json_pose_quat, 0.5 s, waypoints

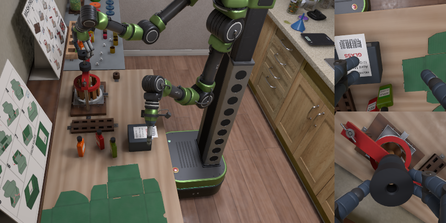R 698 -2 309, 0 1 -100, -71 71 1, 50, tips 0 -33 145, 12 33 146, -12 34 146. L 407 435 176, 0 0 -100, 18 98 0, 90, tips 0 54 146, 12 -53 147, -12 -52 146. Base. Camera 555 1306 1170, -17 -70 -69, -98 16 9
{"right": {"position": [0.698, -0.002, 0.309], "rotation": [0.000, 0.382, -0.924, -0.005], "gripper": 0.050, "thumb": [0.000, -0.033, 0.145], "index": [0.012, 0.033, 0.146], "middle": [-0.012, 0.034, 0.146]}, "left": {"position": [0.407, 0.435, 0.176], "rotation": [0.001, 0.089, 0.996, 0.000], "gripper": 0.090, "thumb": [0.000, 0.054, 0.146], "index": [0.012, -0.053, 0.147], "middle": [-0.012, -0.052, 0.146]}, "base": [0.000, 0.000, 0.000]}

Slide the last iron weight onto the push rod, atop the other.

{"right": {"position": [0.697, -0.002, 0.276], "gripper": 0.035, "thumb": [0.000, -0.013, 0.138], "index": [0.012, 0.015, 0.142], "middle": [-0.012, 0.015, 0.142]}, "left": {"position": [0.406, 0.435, 0.177], "rotation": [0.002, 0.089, 0.996, 0.003], "index": [0.012, -0.052, 0.147], "middle": [-0.012, -0.053, 0.146]}}
